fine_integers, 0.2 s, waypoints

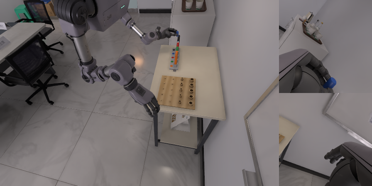R 380 -280 242, 0 0 -100, 100 0 0, 96, tips 15 -12 123, 26 105 124, 5 106 125, -16 106 122, -40 102 103. L 261 477 190, 94 26 -21, 27 -96 0, 13, tips 14 -33 124, 22 -61 125, 5 -60 126, -12 -43 56, -28 -40 50. Base. Camera 606 -638 849, -37 52 -77, 87 48 -10
37972,-28020,24201,22216,22188,-48,9600,1501,-1206,12306,2592,10543,12444,500,10633,12532,-1610,10619,12174,-3973,10203,10318,26081,47666,19049,-22931,-3117,-18569,1272,1415,-3287,12420,2169,-6097,12526,500,-6020,12559,-1180,-4305,5561,-2779,-4032,5041,0,0,0

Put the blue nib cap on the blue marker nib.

38020,-28041,24255,22347,22027,-84,9600,1499,-1201,12307,2591,10539,12445,500,10631,12533,-1610,10615,12175,-3972,10200,10320,26977,47041,18596,-22930,-3200,-18637,16,1550,-4743,11940,2166,-5361,12308,500,-5337,12257,-1169,-4309,5554,-2734,-3947,5127,-7,12,2
